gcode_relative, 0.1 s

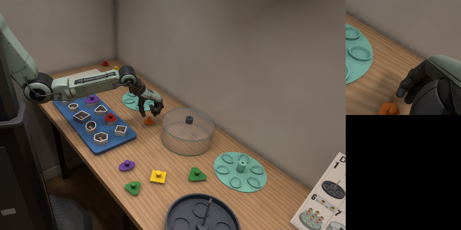R 89 -614 65, 0 1 -100, 19 -98 -1, 34, tips 19 29 148, 31 83 150, 8 83 150, -13 49 79. Base. Camera -919 -326 812, 75 -31 -58, -31 -95 10

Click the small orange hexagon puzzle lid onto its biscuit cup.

G91 G1 X0.0 Y-0.7 Z-0.7 A0.0 B0.0 C0.0 S34.3
